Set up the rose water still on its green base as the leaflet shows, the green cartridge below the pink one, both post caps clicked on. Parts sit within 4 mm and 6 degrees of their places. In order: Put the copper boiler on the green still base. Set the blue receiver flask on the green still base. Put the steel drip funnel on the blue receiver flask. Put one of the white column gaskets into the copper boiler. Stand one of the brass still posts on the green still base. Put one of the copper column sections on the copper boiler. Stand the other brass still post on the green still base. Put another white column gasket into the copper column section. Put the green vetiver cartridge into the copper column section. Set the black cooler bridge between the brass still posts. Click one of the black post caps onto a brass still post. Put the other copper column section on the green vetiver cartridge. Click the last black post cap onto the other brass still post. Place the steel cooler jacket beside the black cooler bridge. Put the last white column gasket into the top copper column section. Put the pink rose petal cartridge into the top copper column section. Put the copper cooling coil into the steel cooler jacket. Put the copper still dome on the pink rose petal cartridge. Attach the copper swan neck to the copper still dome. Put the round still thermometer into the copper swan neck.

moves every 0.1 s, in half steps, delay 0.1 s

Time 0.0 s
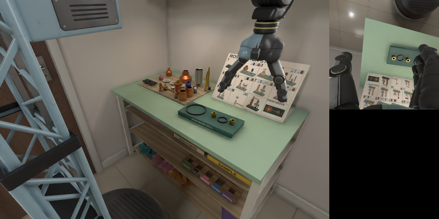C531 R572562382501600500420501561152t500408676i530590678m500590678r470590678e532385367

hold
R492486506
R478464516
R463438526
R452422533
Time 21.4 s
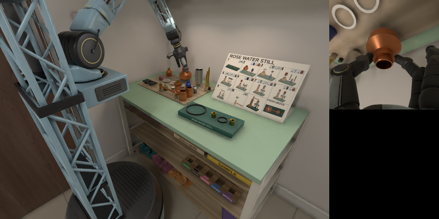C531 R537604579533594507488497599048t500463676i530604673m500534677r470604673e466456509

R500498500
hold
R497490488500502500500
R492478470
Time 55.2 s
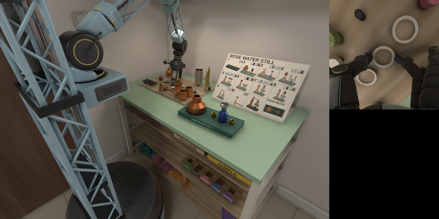C531 R514624565485599505522499597052t500460676i530608670m500535678r470607670e494466496

R500476500i500494503r500492505
R500470500
R500470500i500496502r500496502
R500480500i500495502
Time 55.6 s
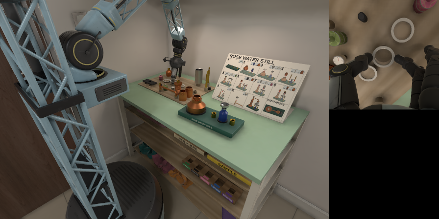C531 R514619565485599505522499597052t500460676i530601674m500535678r470599675e493463495

hold
Ri500496502r500498500
R500500500
hold
R503490490
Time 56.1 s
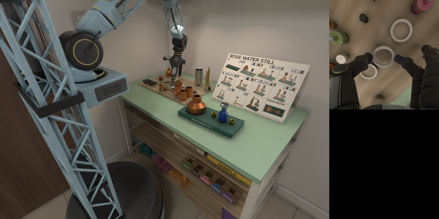C531 R514618566485599505522499597052t500460676i530596676m500535678r470595676e493462494

R505474472
R511454451
R514440439
R517434428
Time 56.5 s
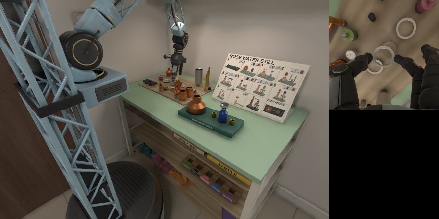C531 R515612559485599505522498597052t500460676i530596676m500535678r470595676e492457490

R518432420499500502500
R521434412
R522440408
R524452401
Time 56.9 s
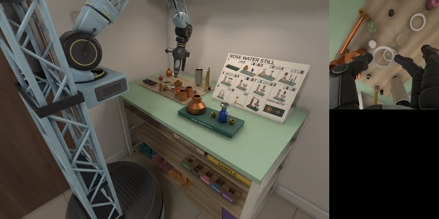C531 R519598543485599505522498597052t500460676i530596676m500535678r470595676e490444476

R525466397
R528478392
R528486392
R526490391
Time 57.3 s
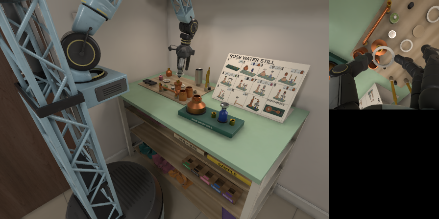C531 R524592521485599505522498597052t500460676i530596676m500535678r470595676e489436461

R527492391
R527494391497500500500
R527496391
R527500391
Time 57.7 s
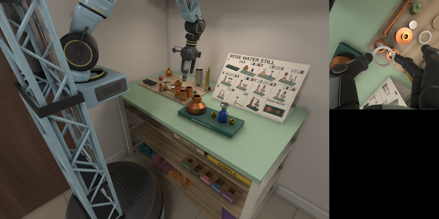C531 R530590499484599505522499597052t500460676i530596676m500535678r470595676e489431449

R528500389
R527504391
R527506391
R525512397
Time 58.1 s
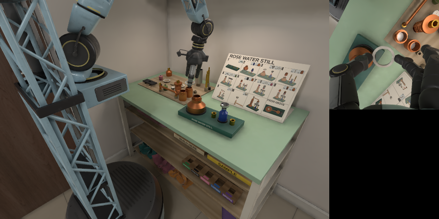C531 R535591477484599504522499597052t500460676i530596676m500535678r470595676e489429438

R524516404
R518522420
R515522434
R510518455
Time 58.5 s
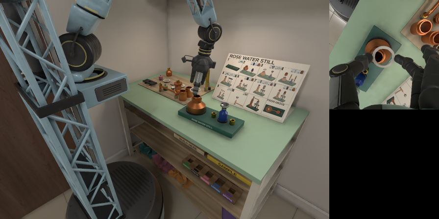C531 R540594459484599504522499598052t500460676i530596676m500535678r470595676e492430428

hold
hold
R500498503
hold
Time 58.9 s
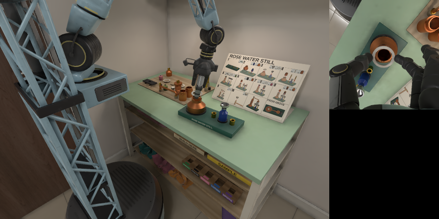C531 R540596455484599504522500597052t500460676i530596676m500535678r470595676e494431426

R501502498
R500510500497500500500
R502520501
R502522504
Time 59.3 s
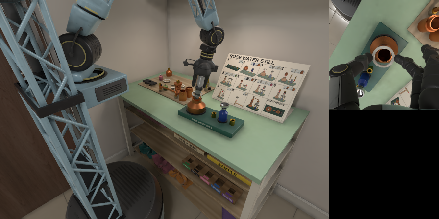C531 R541597455484599503522501597052t500460676i530596676m500535678r470595676e494431427

R500518500
R498514499
R500514500
R499516502
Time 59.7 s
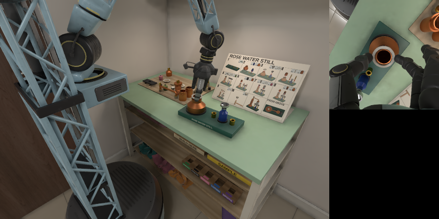C531 R541601455484599503522501597052t500460676i530596676m500535678r470595676e497434428

R499514502
hold
R500504500
hold
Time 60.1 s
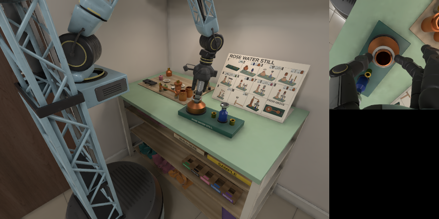C531 R541603455484599503522501597052t500460676i530596676m500535678r470595676e499435428

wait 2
R500500500t500503499m500496499
R500498500t500499500m500499500
Rm500501500
R500498500t500499500
R500494500t500499500m500501500
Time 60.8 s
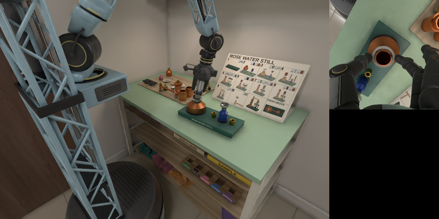C531 R541603455484599503522501597055t500458676i530596676m500536678r470595676e498435428

R500490500m500501500
R500484500t500495500i500502499m500505500r500502499
R500480500t500492500i500515492m500509500r500514493
R500470500t500493500i500517490m500509500r500520489
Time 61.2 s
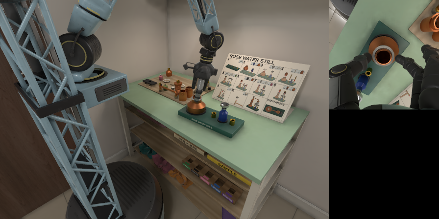C531 R541600455484599503522501597059t500456676i530596676m500539678r470596675e497434428

R500466500t500496500i500516490m500506500
R500474500t500499500i500514490r500515489
Ri500513490r500511491
hold
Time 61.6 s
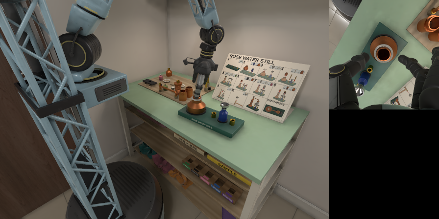C531 R541595455484599503522501597071t500451676i530617663m500546678r470618663e493431427

Rr500505496
Ri500502498
R505496511500506500500t500504500m500497500
R512486531502516501500t500507500i500501499m500493500
R518480547500526503500t500510500m500490500
